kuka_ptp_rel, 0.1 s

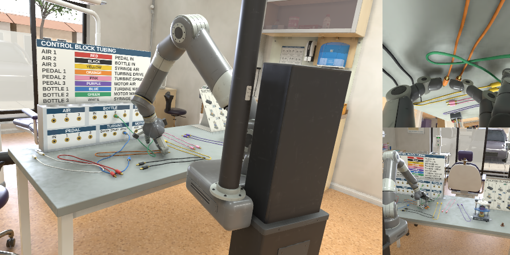R joints -39 35 -21 106 -34 53 22, 581 91 856, 11 -42 -90, 99 4 11, 13, tips 0 -20 156, 30 123 158, 0 16 157, -30 121 161. Torso joints 691. Base. Camera -573 540 1283, 87 -44 -24, -43 -90 10

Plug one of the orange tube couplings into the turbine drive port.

PTP_REL {A1 0.09, A2 0.51, A3 0.08, A4 -0.11, A5 0.13, A6 -0.39, A7 0.25}
GRIP(8.9)
SET_thumb({thumb_x 0.0, thumb_y -0.3, thumb_z 1.0})
SET_middle({middle_x 0.0, middle_y 0.2, middle_z 1.1})
